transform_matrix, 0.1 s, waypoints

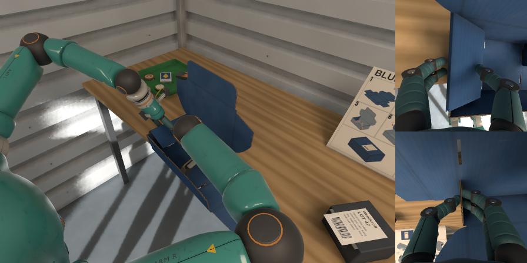R 586 -119 850, 46 -3 -89, 10 99 2, 0, tips 0 -7 145, 12 7 146, -12 7 146. L 579 105 871, 42 -17 -89, -8 -99 15, 53, tips 0 35 145, 12 -35 147, -12 -35 147. Base. Camera 198 -435 1424, 52 55 -65, 73 -69 0
right matrix: -0.882 0.103 0.460 0.586 0.100 0.994 -0.032 -0.119 -0.461 0.017 -0.887 0.850; gripper: 0.000; thumb: 0.000 -0.007 0.145; index: 0.012 0.007 0.146; middle: -0.012 0.007 0.146
left matrix: 0.903 -0.079 0.423 0.579 -0.007 -0.985 -0.170 0.105 0.431 0.151 -0.890 0.871; gripper: 0.053; thumb: 0.000 0.035 0.145; index: 0.012 -0.035 0.147; middle: -0.012 -0.035 0.147
base: 0.000 0.000 0.000

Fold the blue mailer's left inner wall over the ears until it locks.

right matrix: -0.889 0.105 0.446 0.587 0.097 0.994 -0.041 -0.121 -0.448 0.007 -0.894 0.844; thumb: 0.000 0.014 0.133; index: 0.012 -0.010 0.138; middle: -0.012 -0.010 0.138
left matrix: 0.925 0.044 0.378 0.573 0.102 -0.985 -0.136 0.106 0.367 0.164 -0.916 0.873; thumb: 0.000 0.036 0.145; index: 0.012 -0.037 0.147; middle: -0.012 -0.037 0.147
base: 0.000 0.000 -0.001
